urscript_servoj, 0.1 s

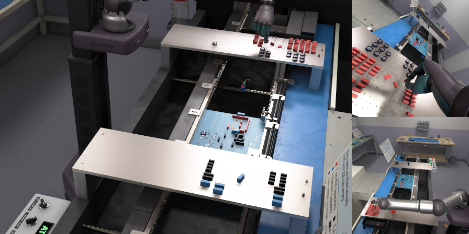R joints -43 72 -66 48 22 86 93, 669 108 279, 0 -3 -100, -1 -100 3, 0, tips 15 39 125, 16 56 126, 7 44 69, -10 40 61, -21 39 56. Torso joints 744. Base. Camera 823 -1840 1196, -22 79 -57, 96 27 1
servoj([-0.7492, 1.2509, -1.1518, 0.8433, 0.3831, 1.5063, 1.6236])
rq_move(255)
set_thumb([0.015, 0.039, 0.125])
set_index([0.016, 0.056, 0.126])
set_middle([0.007, 0.044, 0.069])
set_ring([-0.010, 0.040, 0.061])
set_little([-0.021, 0.039, 0.056])
set_torso([0.744])
set_base([0.000, 0.000, 0.0000])

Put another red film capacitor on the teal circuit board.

servoj([-0.7336, 1.1933, -1.1652, 0.9344, 0.3573, 1.4502, 1.5467])
set_thumb([0.016, 0.046, 0.122])
set_index([0.017, 0.050, 0.124])
set_middle([0.007, 0.044, 0.066])
set_ring([-0.010, 0.041, 0.060])
set_little([-0.021, 0.040, 0.054])
set_base([0.000, 0.000, -0.0001])
